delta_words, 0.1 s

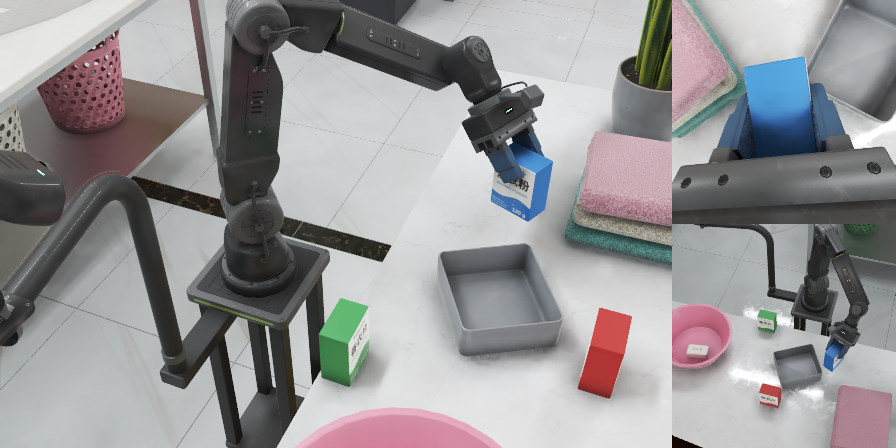R 266 706 959, 45 75 -49, -74 1 -67, 44. Camera 886, -2 65 76, 100 3 0

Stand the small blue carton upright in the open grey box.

R left 3 up 17 near 33 cw 9 tipleft 1 close 3
